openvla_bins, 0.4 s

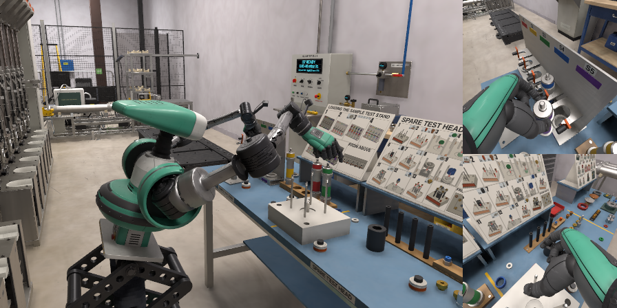R 348 11 1277, 34 74 58, 75 17 -64, 51, tips 15 1 125, 15 92 125, 6 43 74, -10 40 66, -21 39 59. L 151 -73 1795, 50 81 32, 23 23 -94, 20, tips 15 -22 124, 14 -69 126, 7 -45 62, -11 -43 56, -22 -42 51. Base. Camera 1407, 0 -97 -25

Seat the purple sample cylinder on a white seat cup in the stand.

128 128 128 128 128 128 137 128 128 128 128 128 128 128 128 128 128 128 128 128 128 128 164 124 143 130 129 125 14 128 128 128 128 128 128 128 128 128 128 128 128 128 128 128 128 128 128
